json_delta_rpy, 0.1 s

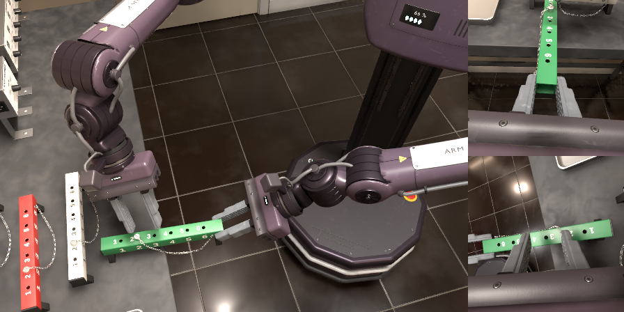R 650 -359 944, 29 41 -86, 48 -84 -24, 39. L 580 -243 888, 49 -71 -50, -83 -56 0, 24. Camera 906 -80 1639, -53 -23 -82, -40 92 1

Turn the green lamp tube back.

{"right": {"position": {"x": -2.0, "y": 4.2, "z": 0.1}, "rotation": {"roll": -1.7, "pitch": 3.0, "yaw": -7.9}}, "left": {"position": {"x": -0.1, "y": 0.3, "z": 0.1}, "grip": 0.00}}
